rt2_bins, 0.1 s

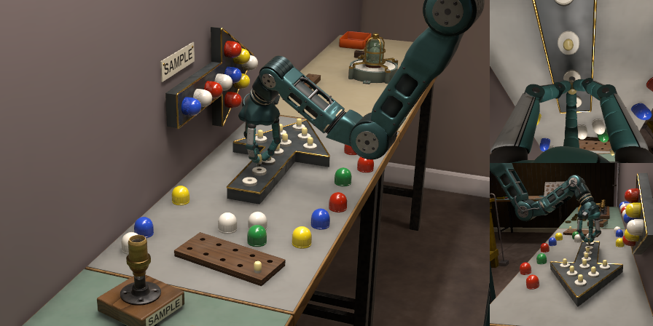R 519 -92 82, 0 0 -100, -78 62 0, 8, tips 0 -10 151, 10 6 152, -12 7 152. Base. Camera -32 1691 887, 29 -87 -41, -95 -31 0

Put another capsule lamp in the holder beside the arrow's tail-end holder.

0 128 128 128 128 128 128 194 128 128 128 128 128 128 129 129 127 128 128 128
